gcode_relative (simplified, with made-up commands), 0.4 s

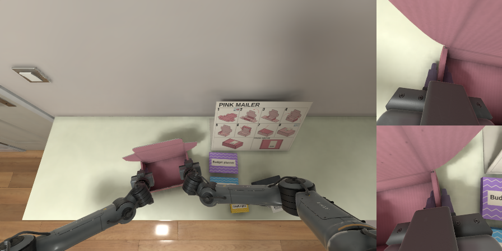R 380 -48 30, 57 -4 -82, -1 -100 4, 15. L 381 180 26, 57 7 -82, 4 -100 -6, 15. Base. Head -12 68. Camera 216 -12 927, 37 -8 -92, -21 -98 0

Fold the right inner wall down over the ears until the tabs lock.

T1 G91 G1 X-0.1 Y-0.6 Z0.0 A0.0 B0.0 C0.0 S49.8
T2 G91 G1 X0.1 Y-0.8 Z-0.8 A0.1 B0.0 C0.0 S50.4
